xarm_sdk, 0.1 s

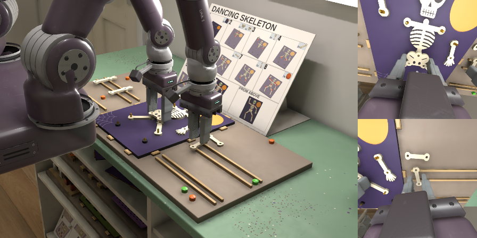R 416 -165 52, 0 -1 -100, 19 -98 1, 24. L 410 3 51, -1 0 -100, 2 -100 0, 56. Base. Camera -231 -925 610, 54 71 -46, 80 -60 2
right.set_servo_cartesian([416.0, -164.9, 52.1, 179.7, 0.0, 11.2])
right.set_gripper_position(216)
left.set_servo_cartesian([409.7, 2.6, 50.8, -179.8, 0.7, 1.2])
left.set_gripper_position(505)
base.move(0.0, 0.0, 0.0)

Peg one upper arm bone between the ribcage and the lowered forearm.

right.set_servo_cartesian([415.9, -165.5, 40.1, 179.7, -0.1, 11.1])
left.set_servo_cartesian([410.5, 3.1, 44.0, -179.9, 0.7, 1.2])
left.set_gripper_position(415)
base.move(-0.1, 0.1, 0.0)
